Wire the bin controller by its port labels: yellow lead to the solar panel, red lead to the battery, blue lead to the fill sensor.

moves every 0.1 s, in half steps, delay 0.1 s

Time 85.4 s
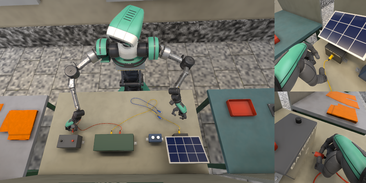C564 R356799304501591458400500498004t518533607i518557609m507545563r490543556l478542551e364730406 L567767323477588459413500549016t517475606i517431608m506456574r490459566l478461560e596741430

R501498484
R499500486
R498500487
R500498492
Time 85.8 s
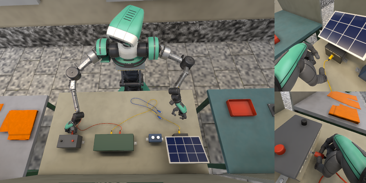C564 R356799300501591458400500498004t518533607i518557608m507545563r490543556l478542551e367731402 L567767323477588459413500549016t517475606i517431608m506456574r490459566l478461560e596741430

hold
Rt501505497i502491495
Rt501506496i502490494
Rt501508495i502489493
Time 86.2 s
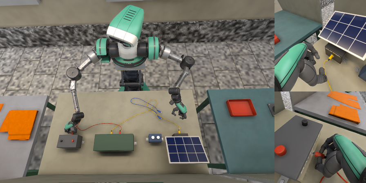C564 R356799300501591458400500498003t517533607i518557609m507545563r490543556l478542551e368731402 L567767323477588459413500549016t517475606i517431608m506456574r490459566l478461560e596741430

R501500496t502513493i503485490
R501500493t502516491i504482488
R502500489500502500500i504482487
R502500486t503518490i504480487
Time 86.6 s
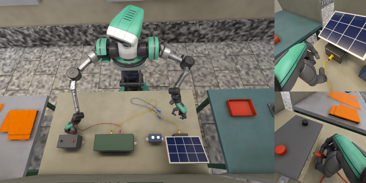C564 R356799300501591458400500499003t517533607i518557609m507545563r490543556l478542551e368731402 L567767323477588459413500549016t517475606i517431608m506456574r490459566l478461560e596741430

R502500483
R502498483
R504498484497500500500
hold
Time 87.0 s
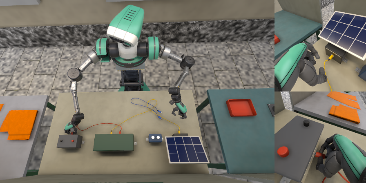C564 R356799299500591458400500500003t515534606i519557609m507545563r490543556l478542551e370732400 L567767323477588459413500549016t517475606i517431608m506456574r490459566l478461560e596741430

hold
Rt505517491i504481487
R502498491t503508496i502490494
R501498496t500499500i500499500
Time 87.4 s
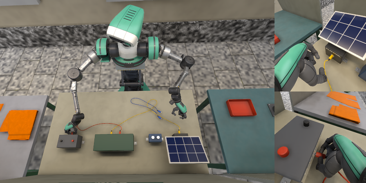C564 R356799298500590457400500500003t515534606i518557609m507545563r490543556l478542551e370732400 L567767323477588459413500549016t517475606i517431608m506456574r490459566l478461560e596741430

R501500501i500501500
R500500506t500498500i500502500e496492502
Rt500497501i500502500
R499498504t500496502i500503500
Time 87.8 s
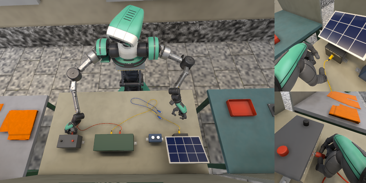C564 R356799299500590457400500499005t514532606i518559609m507545563r490543556l478542551e369731401 L567767323477588459413500549016t517475606i517431608m506456574r490459566l478461560e596741430

R502500513499500499500t501495501i499507499m500499505r500500503l500499501
R504498520496500499500t502498499m500499506r500498506l501498505
R505496521494500500500m500500506r500499504l500498504
R505498521494500500500t502501499i500501499m500500506r500498505l500500504
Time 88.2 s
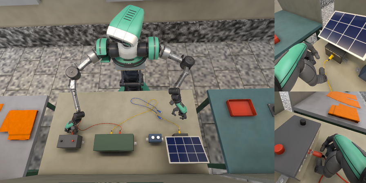C564 R356799302500589455400500500013t516528607i518566608m507544568r490542560l478540554e366731403 L567767323477588459413500549016t517475606i517431608m506456574r490459566l478461560e596741430

Rm500499505r500499504l500499504
Rr500498503l501499504
Rr500500502
Rm499500501r500500502
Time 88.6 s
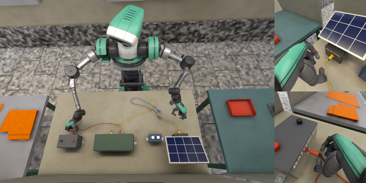C564 R357799304500588453400500500012t517528606i518566608m507543573r490540565l479539559e364730406 L567767323477588459413500549016t517475606i517431608m506456574r490459566l478461560e596741430

Rt500502500i500497500l500500501
R499498501t500505500i500495500m500500501
R499500501
R499500501i500495500
Ri500495500
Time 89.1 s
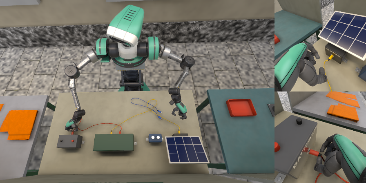C564 R357799304500589454400500500006t517532606i518562608m506543574r490540566l478539560e364730406 L567767323477588459413500549016t517475606i517431608m506456574r490459566l478461560e596741430

Rt500501500i500495500
Rt500502500i500495500
R501498499t501503500i501495500
R501496496t501503500i501495500
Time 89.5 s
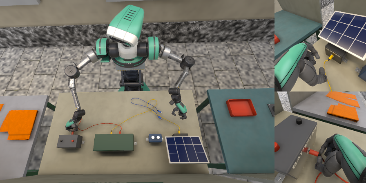C564 R356799304500589454400500500001t517534606i518557608m506543574r490540566l478539560e364730406 L567767323477588459413500549016t517475606i517431608m506456574r490459566l478461560e596741430

R504496493t500503500i501495500
R505496491t500503500i500501500
Rt500500499i500498499m500500499r500500499
Rt500502497i500496497m500500497r500500497l501500498
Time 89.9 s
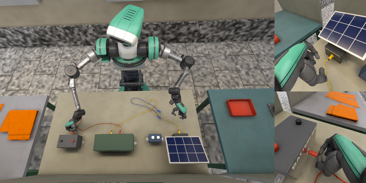C564 R356798304500589454400500500000t518537607i519554609m506543574r490540566l478539560e364730406 L567767323477588459413500549016t517475606i517431608m506456574r490459566l478461560e596741430

R504498493
Rm500500497r500500497l501500497
Rm500500497r500500497
R502500491t501506497i501494498m500500497r500500497l500500497
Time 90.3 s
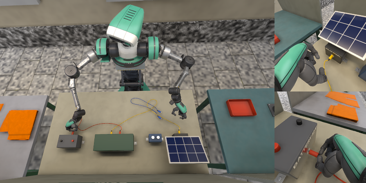C564 R357798304500589454400500500000t518536606i519553607m507543571r490540563l479539557e364730406 L567767323477588459413500549016t517475606i517431608m506456574r490459566l478461560e596741430

R501500487t501508496i501493497m500500497r500500497
R499500483t501509496m500500497r500500497l500501498
R499502480i501493497m500500497r500501497l501501498
Rm500500497l501501498
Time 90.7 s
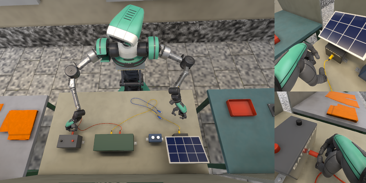C564 R356798304500589454400500500000t517535606i519553607m507543567r490540560l479539554e364730405 L567767324477588459413500549016t517475606i517431608m506456574r490459566l478461560e596741430

R499506489500500500500i501495498m500500497r500501498l500501498
Ri501494497m500501498
Rt501505498i501495498r499501499
Ri500496498m500501499r499501499l500501499
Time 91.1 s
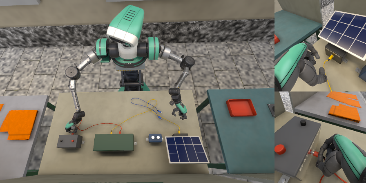C564 R356799301500588453400500499000t518539605i520549606m507544564r490541557l479541552e365731404 L567767323477588459413500549016t517475606i517431608m506456574r490459566l478461560e596741430

Rt501506498i500496498
Rt501508497i500494497r500501499
Ri501494497
hold
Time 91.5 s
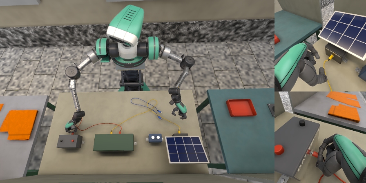C564 R356798301500588453400500500000t517539605i522549606m507545563r490542556l478542551e365731404 L567767323477588459413500549016t517475606i517431608m506456574r490459566l478461560e596741430

R499498513t501506497i499495497
R500492541t502500499i500503499m500499503r500500503l501499502
R500484571t501491501i498515500m500500506r500499504l501498505
R499480593t500486501i498517501m499499510r500498508
